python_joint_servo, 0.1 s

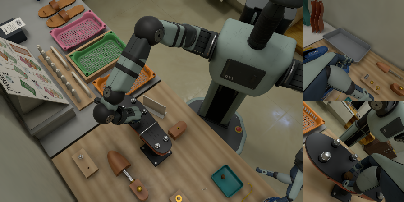R joints 139 22 -3 84 5 -87 -160, 442 -317 186, 1 -1 -100, -80 60 -1, 13, tips 13 21 105, 13 56 105, 6 38 53, -8 36 47. L joints 145 50 65 111 57 -9 36, 530 157 355, 24 -75 -61, -78 -52 33, 81, tips 13 10 103, 18 -89 104, 3 -89 105, -11 -90 102. Torso joints 674. Base. Camera 775 -75 1093, -43 -21 -88, -43 90 0
right.servo_j([2.433, 0.383, -0.045, 1.460, 0.084, -1.512, -2.788])
right.gripper.move(0.013)
right.move_thumb(0.013, 0.021, 0.105)
right.move_index(0.013, 0.056, 0.105)
right.move_middle(0.006, 0.038, 0.053)
right.move_ring(-0.008, 0.036, 0.047)
left.servo_j([2.528, 0.878, 1.128, 1.940, 0.999, -0.150, 0.626])
left.gripper.move(0.081)
left.move_thumb(0.013, 0.010, 0.103)
left.move_index(0.018, -0.089, 0.104)
left.move_middle(0.003, -0.089, 0.105)
left.move_ring(-0.011, -0.090, 0.102)
torso.move(0.674)
base.move(0.000, 0.000, 0.000)

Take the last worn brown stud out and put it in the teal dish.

right.servo_j([2.540, 0.639, 0.088, 1.560, 0.261, -1.313, -2.437])
right.gripper.move(0.017)
right.move_thumb(0.013, 0.019, 0.105)
right.move_index(0.013, 0.059, 0.105)
right.move_middle(0.006, 0.037, 0.058)
right.move_ring(-0.008, 0.035, 0.050)
left.servo_j([2.529, 0.879, 1.128, 1.941, 0.999, -0.150, 0.627])
